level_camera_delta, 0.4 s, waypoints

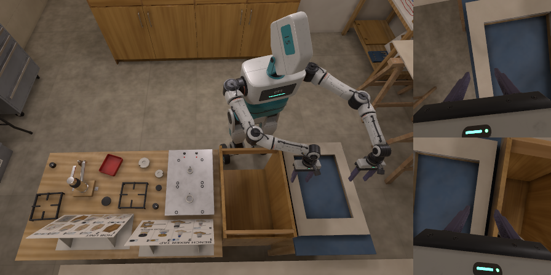R 519 1324 421, 1 97 -25, -100 1 -1, 73. L 857 1326 427, 0 97 -24, -100 0 -2, 73. Base. Camera 2258, -1 88 47, 100 2 0

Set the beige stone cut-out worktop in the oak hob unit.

R503601501500499500500 L501598500 B500500500
